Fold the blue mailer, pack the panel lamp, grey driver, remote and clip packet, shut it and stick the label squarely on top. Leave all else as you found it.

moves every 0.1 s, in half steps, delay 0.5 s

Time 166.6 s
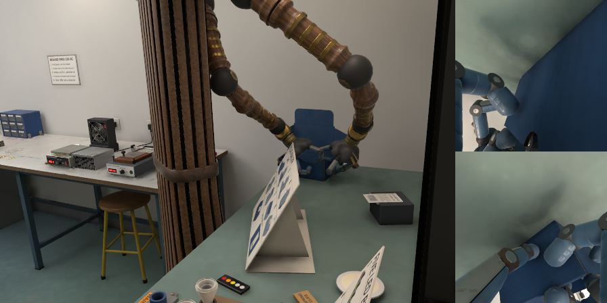C516 R611649671466586539428450548016t500503676i534500632m499539624r387500677e600528567 L598646671562569464464567565012t500498677i534501631m500466632r466500632e495538635

Rr505500501 Le505496498
Rr505500501
Rr505500501 Lm500500501
Rr505500500
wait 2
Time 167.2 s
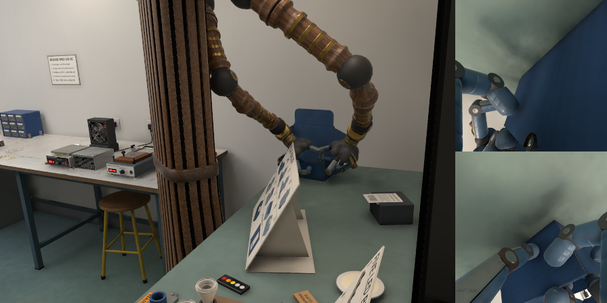C516 R611649671468586540429450550017t500503677i534500632m500539623r391500678e599528566 L598646671562569464464567565014t500500678i534500632m501466631r466500632e495538636

hold
R496520505498484499500 L504500501499496502500
R500514506499470502500 L506500502497492503500m500499501
R501508509499464502500 L507500503497490503500
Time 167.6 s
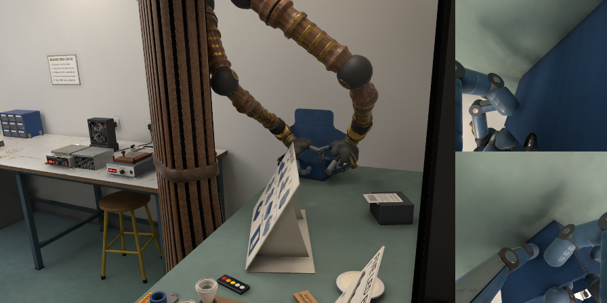C516 R611649671468586540429450550017t500502677i534500632m500539623r398500679e599528566 L598646671562569464464567565014t500500678i534500632m500466632r466500632e496537635

R501504509501462503500 L507500505497490501500
R501498509501462503500r505500501e522494562 L507498503496492500500m500500499
R498494506501464503500r508503502 L506498502495494502500
R495496492500482500500r512505502 L500498494497502501500i499499500
R488498474501502498500r515508503 L496500483500510500500
